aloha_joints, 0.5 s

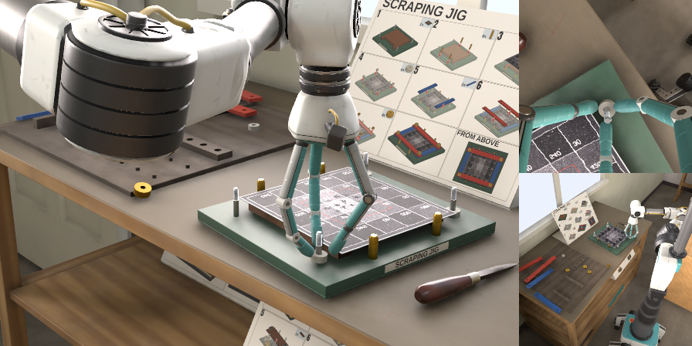R joints 116 114 -119 130 78 -91 -80, 284 -557 47, 0 0 -100, -13 99 0, 22, tips 0 -17 199, 16 9 199, -14 8 199. Torso joints 372. Base. Camera -566 -989 508, 79 49 -36, 52 -85 0
[2.018, 1.995, -2.080, 2.261, 1.354, -1.582, -1.398, 0.12, 0.000, -0.017, 0.199, 0.016, 0.009, 0.199, -0.014, 0.008, 0.199, 0.372, 0.000, 0.000, 0.000]

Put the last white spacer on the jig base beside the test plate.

[2.076, 1.990, -1.922, 2.284, 1.478, -1.759, -1.387, 0.21, 0.000, -0.024, 0.199, 0.022, 0.013, 0.199, -0.021, 0.012, 0.199, 0.371, 0.000, 0.000, 0.000]
